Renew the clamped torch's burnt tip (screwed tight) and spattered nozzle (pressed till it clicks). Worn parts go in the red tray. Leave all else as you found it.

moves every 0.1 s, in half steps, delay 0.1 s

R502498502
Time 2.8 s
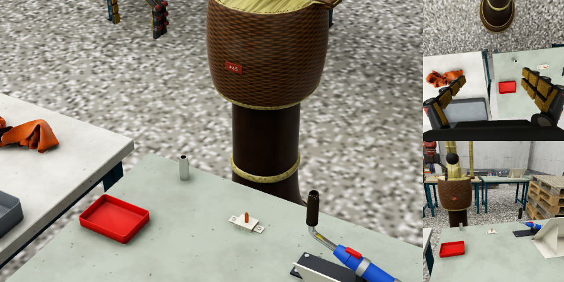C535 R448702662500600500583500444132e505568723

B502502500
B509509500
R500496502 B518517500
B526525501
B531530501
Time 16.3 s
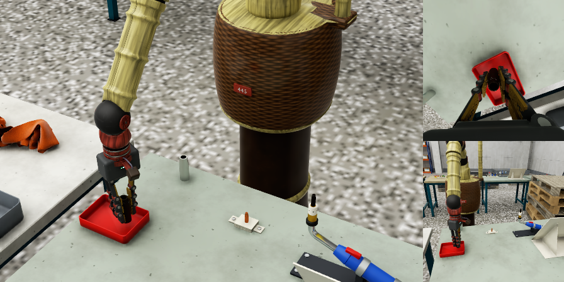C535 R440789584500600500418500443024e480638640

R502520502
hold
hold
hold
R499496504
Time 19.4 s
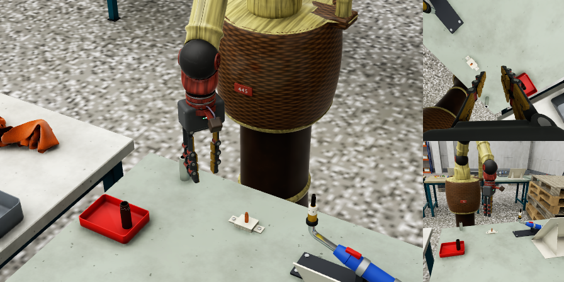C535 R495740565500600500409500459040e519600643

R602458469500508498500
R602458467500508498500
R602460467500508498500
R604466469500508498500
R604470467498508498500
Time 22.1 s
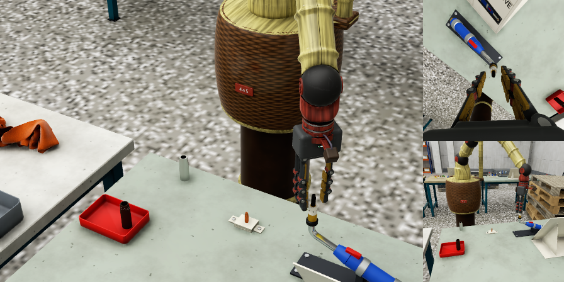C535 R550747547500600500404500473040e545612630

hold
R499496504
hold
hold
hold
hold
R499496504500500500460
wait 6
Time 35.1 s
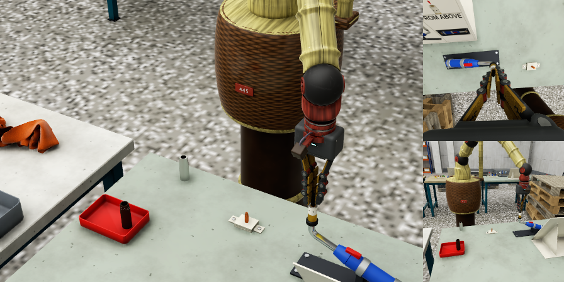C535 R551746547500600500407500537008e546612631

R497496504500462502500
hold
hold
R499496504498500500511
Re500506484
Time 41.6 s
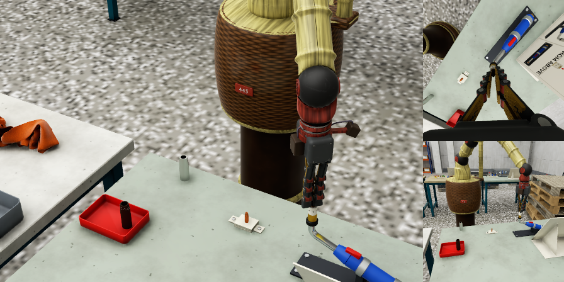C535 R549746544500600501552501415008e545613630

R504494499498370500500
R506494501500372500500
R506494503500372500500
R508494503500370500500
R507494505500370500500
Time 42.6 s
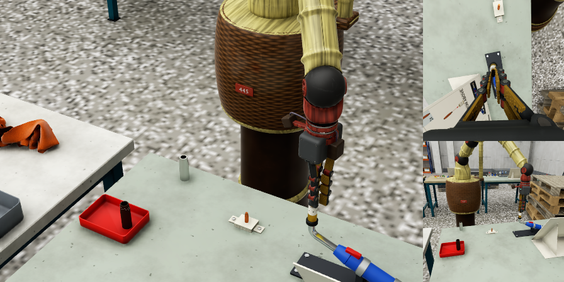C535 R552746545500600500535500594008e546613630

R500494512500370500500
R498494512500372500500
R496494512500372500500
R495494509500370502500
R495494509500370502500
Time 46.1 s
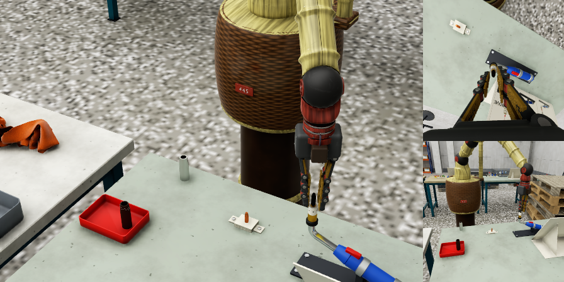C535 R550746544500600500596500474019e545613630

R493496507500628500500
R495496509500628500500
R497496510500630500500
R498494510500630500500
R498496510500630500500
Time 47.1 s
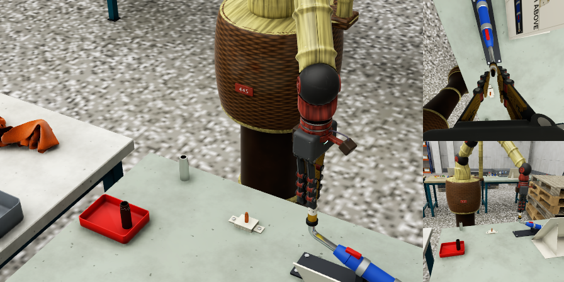C535 R549746547500600500420500440019e545612631

R503496507500586500500
R501496504500538500500
Re502504486
R499496504
hold
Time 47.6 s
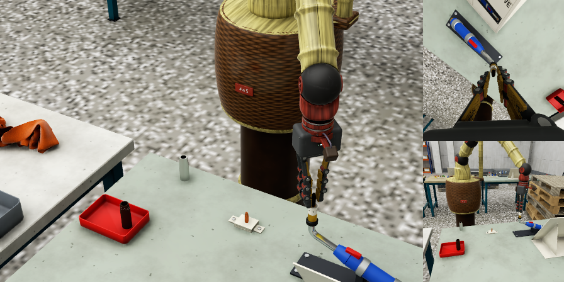C535 R550746547500600501403500474019e545611631

hold
R500494502498500500481
hold
hold
hold
hold
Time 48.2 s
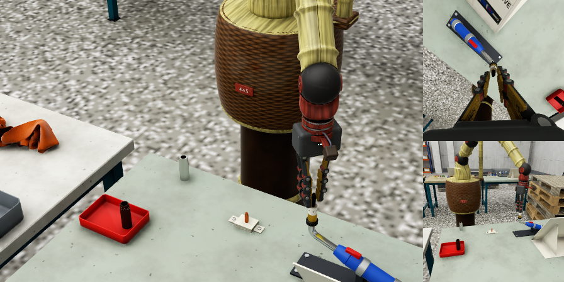C535 R550746547500600500403500474018e545611631

hold
hold
hold
hold
hold
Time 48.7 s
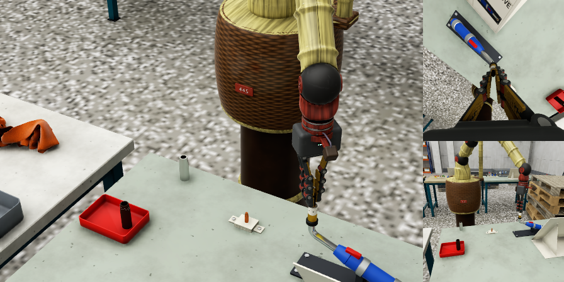C535 R550746547500600500403500474008e545611631

hold
hold
R497496504500478500500
R496496501500430500500
R494496501500390500500
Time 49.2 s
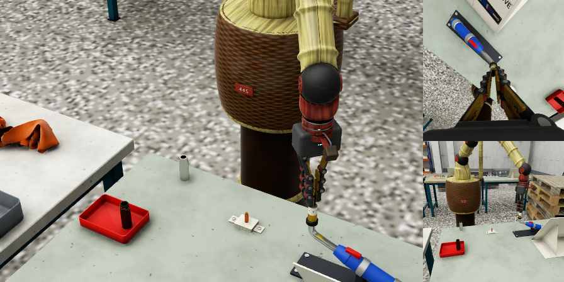C535 R550746547500600500407500464008e545611631

R494496499500374500500
R494496497500372500500
R496496497500370500500
R499496496498370500500
R501496496498370500500
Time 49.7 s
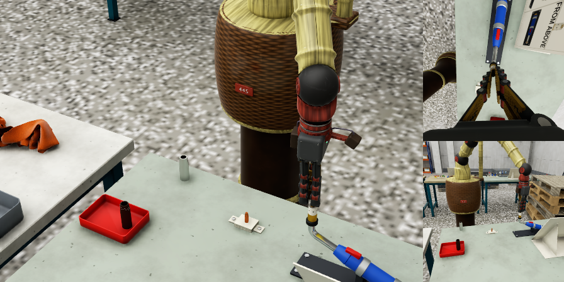C535 R549746546500600501488501401008e545612630

R501496496498370500500
R502496498500370500500
R504496499498372500500
R506496501498372500500
R506496501498370500500
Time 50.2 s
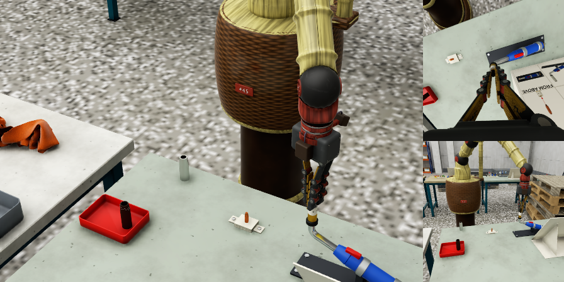C535 R549746544500600500584500445008e545613630

R506496503500370500500
R505496505500370500500
R505496507500370500500
R505496507500370500500
R505496509500370500500
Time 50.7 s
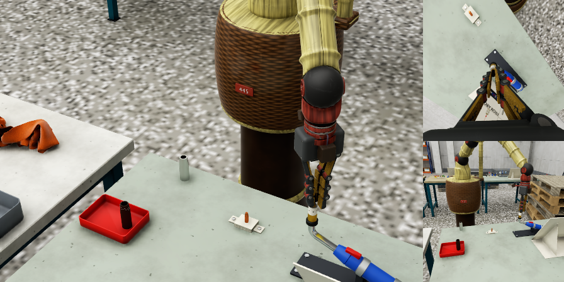C535 R551746544500600500585500552008e546613630

R502496510500370500500
R502496510498370500500
R500496510500372500500
R498496510500372502500
R497496510500370502500
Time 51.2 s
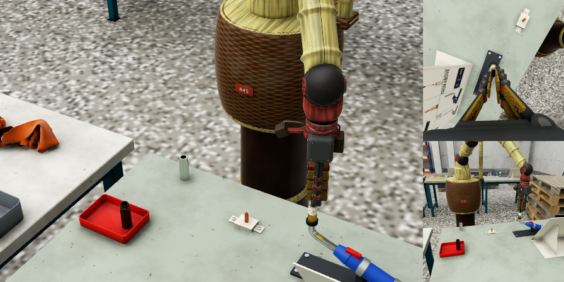C535 R552746545500600500491500600008e546613630

R495496509498370500500
R495496509500370500500
R493496507500370502500
R493496507500392502500
R495496505500440500500
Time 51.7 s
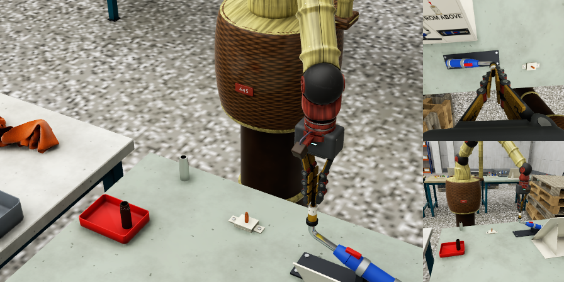C535 R551746547500600500407500536008e546612631

Re502502486
hold
hold
hold
R499496504498500500511
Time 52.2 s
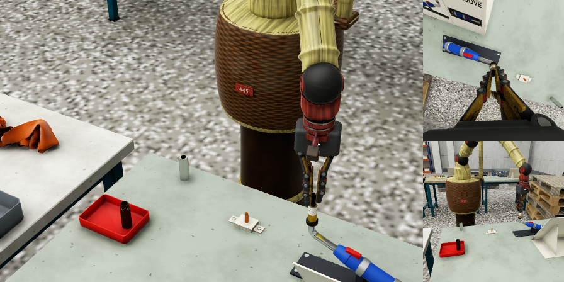C535 R551746547500600501402500521008e545611631

hold
hold
hold
hold
hold
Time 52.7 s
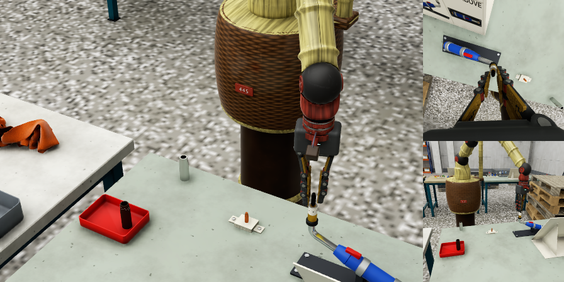C535 R550746547500600500402500521019e545611631

R500496502500504500500
R502496502500540500500
R504496501500582500500
R506494501500608500500
R504494499500612500500
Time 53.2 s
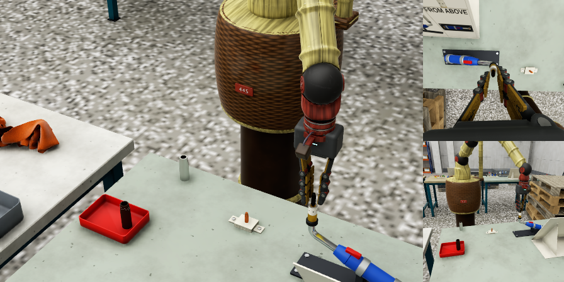C535 R551746547500600500421500562019e546611631

R502496498500614500500
R502496498500614500500
R502496498500614500500
R500496498500614500500
R498496498500614500500
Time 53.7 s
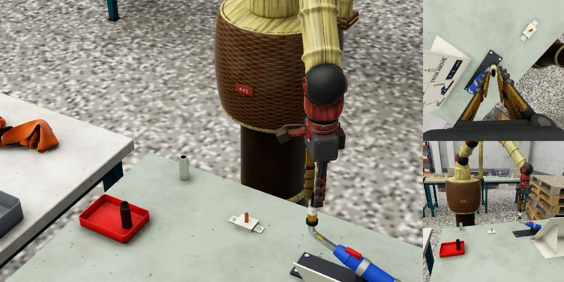C535 R552746545500600500508500600019e546612630

R496496497500614500500
R496496497498614500500
R494496499498616500500
R494496501500616498500
R494496501500610498500
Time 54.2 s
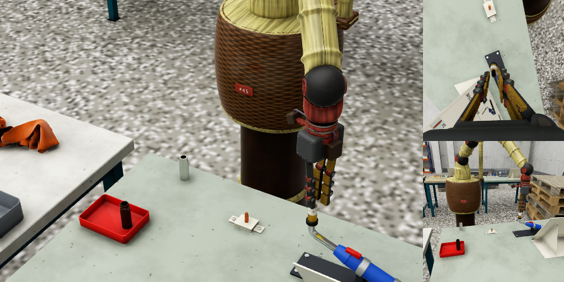C535 R551746544500600500588500548019e546613630

R496496501500574500500
R497496504500532500500
hold
R499496504
hold
R499496504500500500481
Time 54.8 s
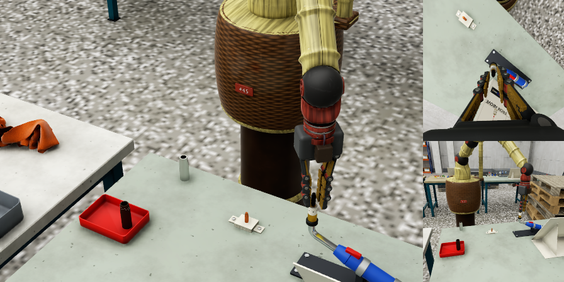C535 R550746544500600500599500517019e545613629

hold
hold
hold
hold
hold
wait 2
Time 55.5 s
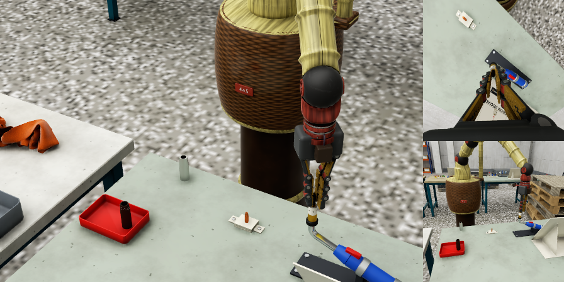C535 R550746544500600500599500517009e545613629

hold
hold
hold
hold
R499496504498480500500
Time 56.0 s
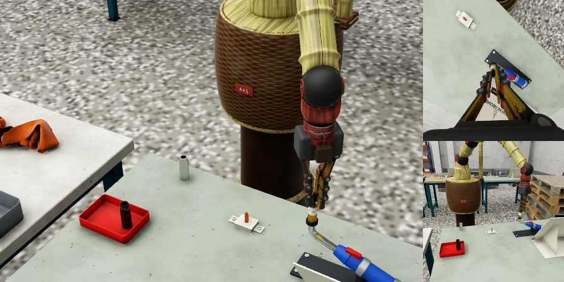C535 R550746544500600500599500517008e545613629

R501496504498438500500
R503496505500404500500
R505496507500388502500
R505496507500386500500
R503496509500386500500
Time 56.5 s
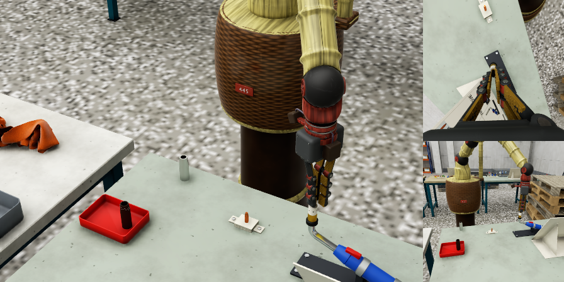C535 R551746544500600500568500573008e546613630

R503496509500386500500
R500496510498386500500
R500494510498386500500
R498494510500386500500
R497492510500386502500
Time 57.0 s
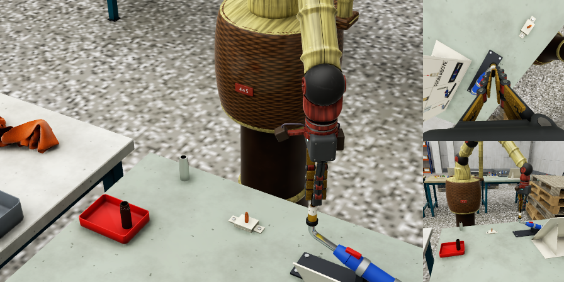C535 R552746546500600500477500597008e546612631

R497490510500386500500
R495490509498384500500
R495490507500384500500
R493494505500406500500
R495494503500448500500
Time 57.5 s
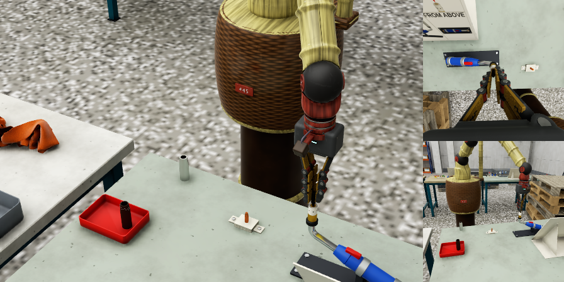C535 R551745547500600500404500528008e546611631

hold
hold
hold
R499476504
R493456505500502500500
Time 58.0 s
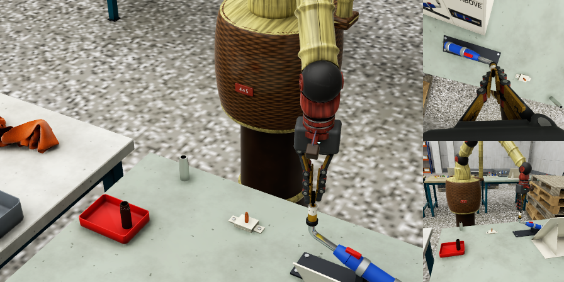C535 R550744547500600501402500521008e545610632

R470436512500506500500
R441436525500510500500
R412448533500512500500
R397470539500514500500
R389494540502516500500
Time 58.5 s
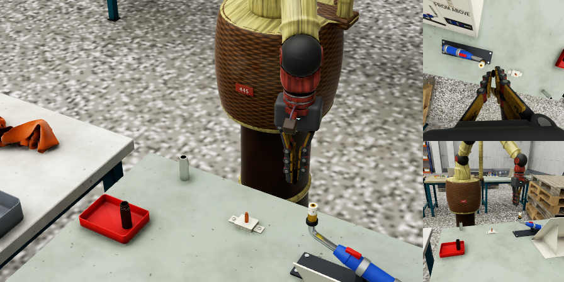C535 R535732552500600500404501529008e537601639

R389510540502518500500
R389518540502518502500
R389522540500518502500
R389522540500520502500
R390524542500522502500
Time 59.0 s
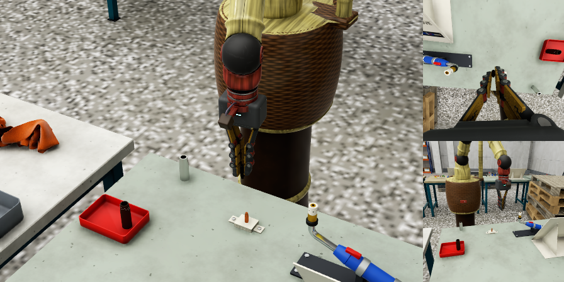C535 R507736561501600500410501544008e523600642

R390526544500522502500
R388524542500520502500
R389524540500520502500
R389524540500522502500
R391528540500522502500
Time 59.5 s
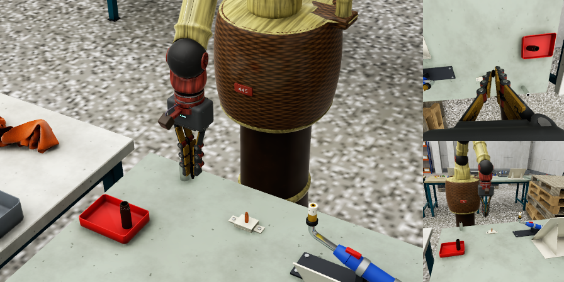C535 R476744571500600500421500561008e508604644

R391526540500520500500
R391528540500520500500
R391530540500520502500
R393534540500520502500
R395538538500518502500
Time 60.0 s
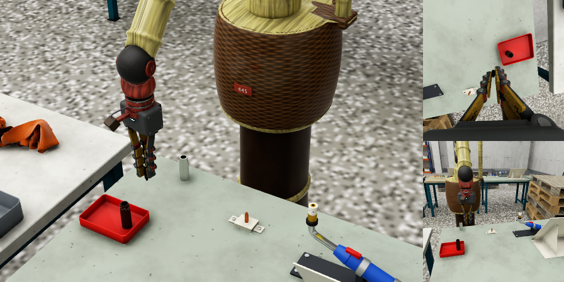C535 R452752580501600500431500573008e492611646

R397544537500516502500
R401552535500516502500
R412562533500514502500
R429568528500512502500
R457560516497508504500
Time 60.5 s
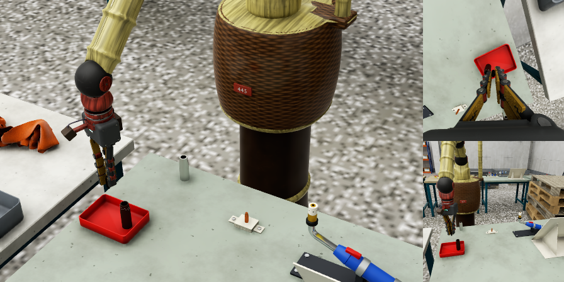C535 R429767588501600501441500581008e477625647

R483546507497506504500
R500522502
R504506503
Re490508484
hold
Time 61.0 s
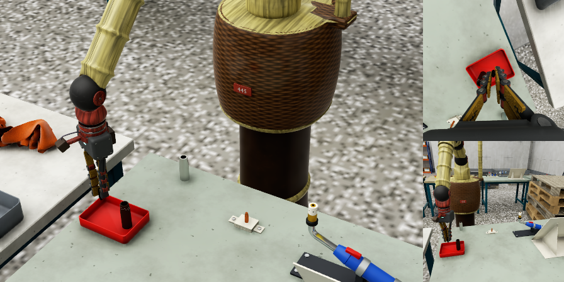C535 R426773588500600500444500583008e475629647

hold
hold
hold
hold
R504498503
R504498501
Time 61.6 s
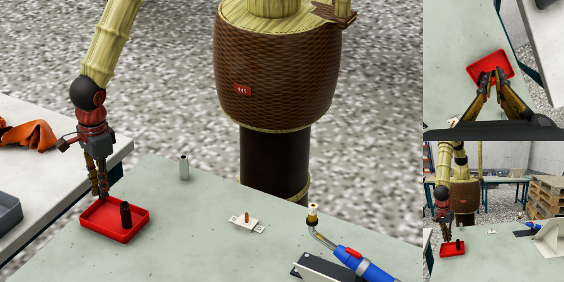C535 R426773588500600500444500583008e475629646

hold
hold
hold
R498514502
R498532502
R498554502
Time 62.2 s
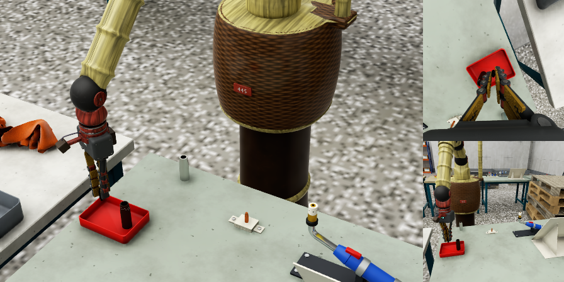C535 R426775588500600500444500583008e474632645

R500560500500500500500
R502558502
R502546502
R501534504
R501524504
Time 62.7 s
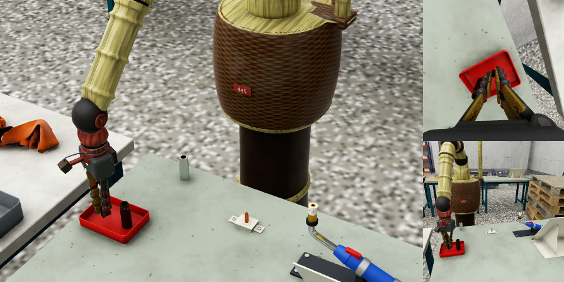C535 R426789588500600500444500583008e472643643

hold
R500500500
hold
hold
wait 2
R500496502500500500520
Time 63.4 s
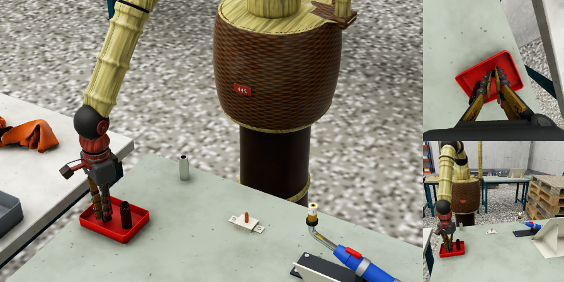C535 R426792588500600500444500583008e472644642

Re495508493
hold
hold
hold
hold
hold
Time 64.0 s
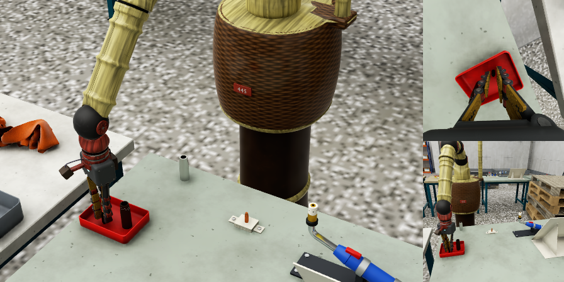C535 R426792588500600500444500583024e472644642

hold
R502494502
R502476502
R502452502
R500420502500498500500
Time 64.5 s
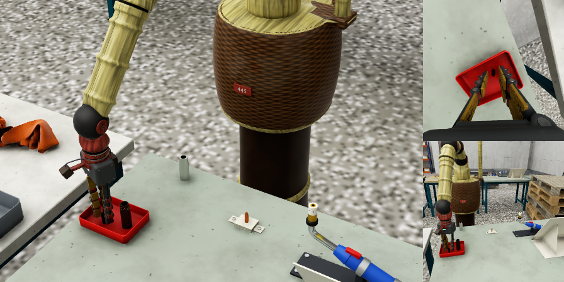C535 R426790588500600500444500583028e472641643

R504402503500494500500
R520396501500490500500
R546406503500488500500
R575426499500488500500
R597444499500486498500
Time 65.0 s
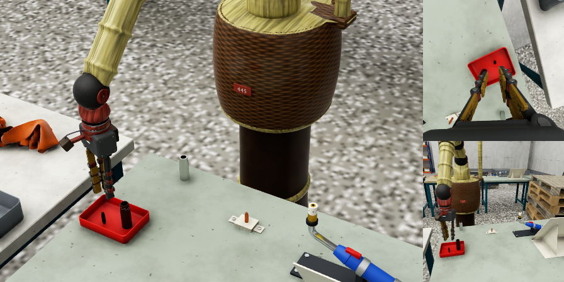C535 R432768588499600499438500579028e480621647

R611462499502484498500
R613472499502484498500
R615482500502482498500
R615488500500482498500
R615492500500482498500
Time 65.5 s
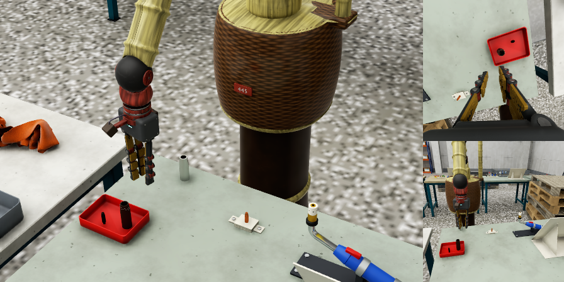C535 R462760587499600500427499568028e496609646

R617498502500484498500
R617502502500484498500
R615504500500482498500
R613508501500482498500
R611512499498484498500
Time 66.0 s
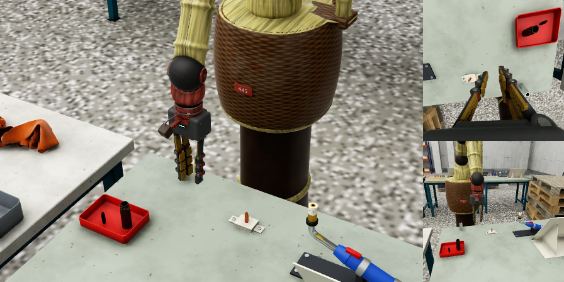C535 R488761586499600500418499558028e512605643

R611524503500486498500
R605534500500486498500
R591552502500488498500
R568564502498490498500
R538560504
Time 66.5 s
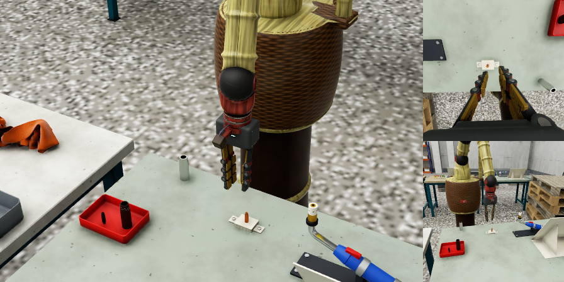C535 R515772586500600501412499547028e524611637

R512544502
R500524502498500500500
hold
hold
hold
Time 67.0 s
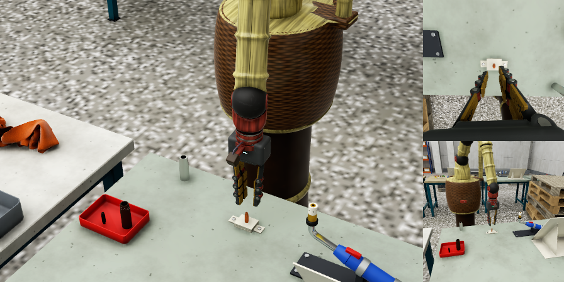C535 R517779586500600500411500546028e525616634

hold
hold
R496498501
hold
hold
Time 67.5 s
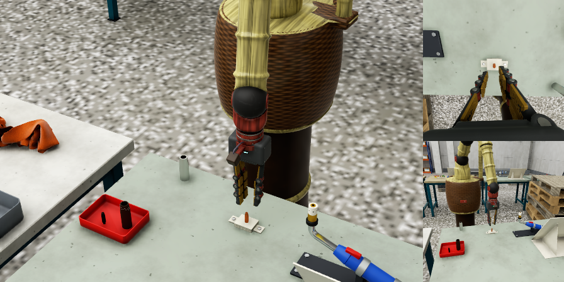C535 R517779586500600500411500546028e525616634

hold
hold
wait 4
R496514501
R494534501
R495550503
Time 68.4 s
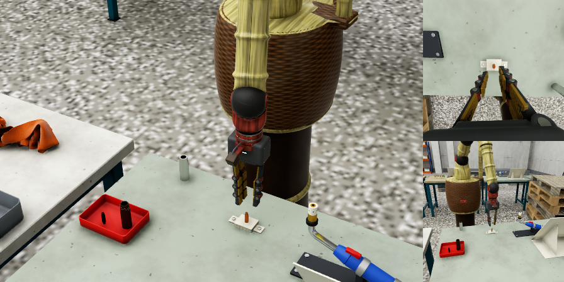C535 R516781586500600500411500546028e524619632

R498550502
R499540504
R500528502
R499514504
R499506504
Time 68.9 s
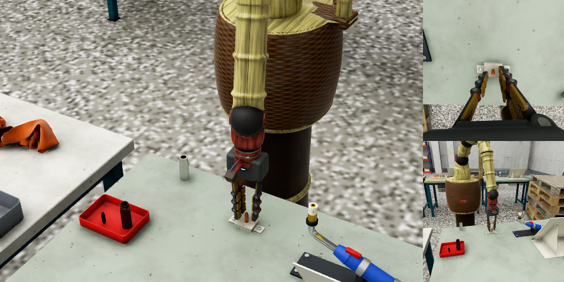C535 R516792586500600500411500546028e523627629

R500498502
hold
hold
R500496502500500500472
hold
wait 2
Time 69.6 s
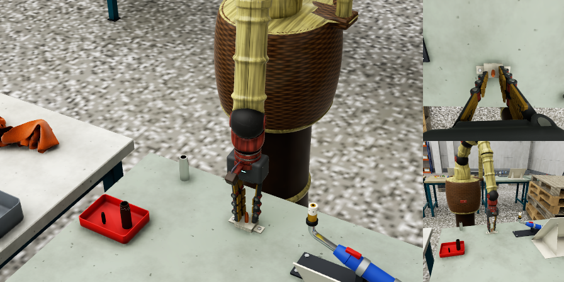C535 R516793586500600500411500546026e524627628

hold
hold
hold
hold
hold
